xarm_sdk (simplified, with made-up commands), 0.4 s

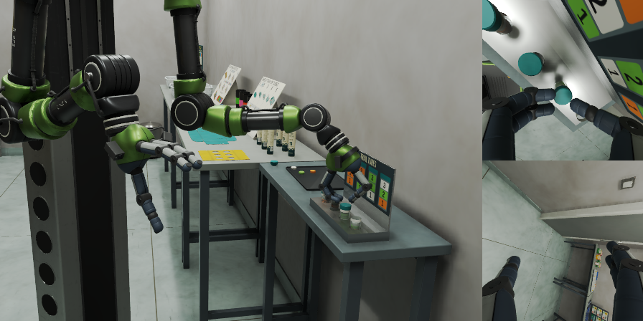R 429 -274 230, 83 -13 -54, 53 -8 84, 126, tips 0 -75 146, 12 74 147, -12 74 147. L 538 304 66, 13 0 -99, 99 -2 13, 19, tips 0 18 129, 12 -18 131, -12 -18 131. Base. Camera 894 -847 484, -49 83 -26, 86 51 3
right.set_servo_cartesian([428.9, -273.9, 229.6, 122.6, 0.1, 81.3])
right.set_gripper_position(850)
right.move_thumb(0.0, -74.9, 145.6)
right.move_index(11.5, 73.7, 146.7)
right.move_middle(-11.5, 73.7, 146.7)
left.set_servo_cartesian([537.7, 304.0, 66.2, 172.5, 0.1, 88.7])
left.set_gripper_position(128)
left.move_thumb(0.0, 18.3, 128.6)
left.move_index(11.5, -17.6, 131.1)
left.move_middle(-11.5, -17.8, 130.9)
base.move(0.0, 0.0, 0.0)

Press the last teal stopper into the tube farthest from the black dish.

right.set_servo_cartesian([428.4, -274.0, 229.7, 122.6, 0.1, 81.3])
right.move_index(11.5, 73.6, 146.8)
right.move_middle(-11.5, 73.6, 146.8)
left.set_servo_cartesian([506.1, 336.2, 83.1, 173.2, -0.2, 88.7])
left.set_gripper_position(267)
left.move_thumb(0.0, 28.3, 129.6)
left.move_index(11.5, -28.6, 131.1)
left.move_middle(-11.5, -27.8, 130.9)
base.move(0.0, -0.2, 0.0)
